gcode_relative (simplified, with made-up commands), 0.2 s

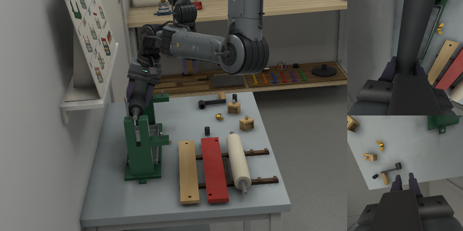R 187 -278 911, -1 17 -99, 100 0 -1, 22. L 355 83 972, 34 1 -94, -94 -1 -34, 47. Base. Camera 195 1562 1648, 3 -89 -45, -100 1 -9

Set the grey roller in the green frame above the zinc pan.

T2 G91 G1 X-0.2 Y-0.4 Z-17.0 A0.0 B0.0 C0.0 S37.1
